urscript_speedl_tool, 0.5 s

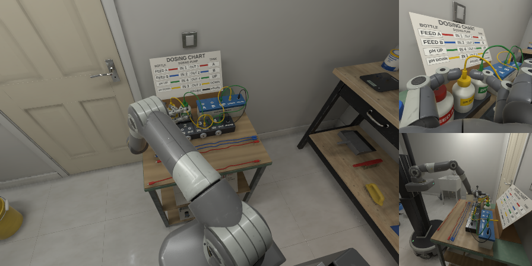R -173 722 802, 45 -10 89, 89 0 -45, 16, tips 0 -21 158, 30 123 159, 0 18 160, -30 125 156. Base. Head -28 50. Camera 1665, 0 77 64, 100 0 0

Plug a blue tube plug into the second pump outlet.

speedl(in_tool([0.018, 0.018, -0.099, -0.22, -0.70, 0.03]), a=5)
rq_move(229)
set_thumb([0.000, 0.000, 0.000])
set_index([0.000, 0.000, 0.000])
set_middle([0.000, 0.000, 0.000])
set_ring([0.000, 0.000, 0.000])
set_base([0.000, 0.000, 0.000])
set_head([0.00, 0.00])
